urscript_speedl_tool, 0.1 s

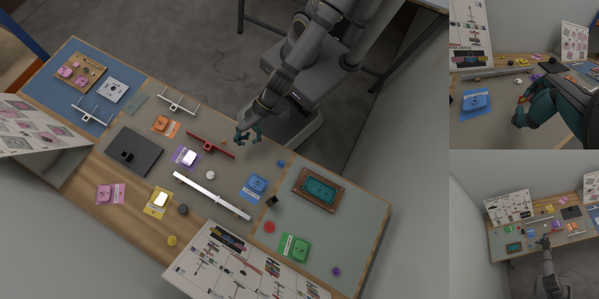R 59 753 274, 10 84 -54, -98 0 -19, 12, tips 14 21 90, 14 56 92, 6 37 62. Base. Camera 1640, -2 95 32, 100 2 0

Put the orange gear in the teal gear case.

speedl(in_tool([-0.118, 0.153, -0.079, -0.43, 0.10, 0.53]), a=5)
rq_move(223)
set_thumb([0.002, -0.011, 0.011])
set_index([0.000, 0.030, 0.020])
set_middle([0.000, 0.000, 0.000])
set_base([0.000, 0.000, 0.00])
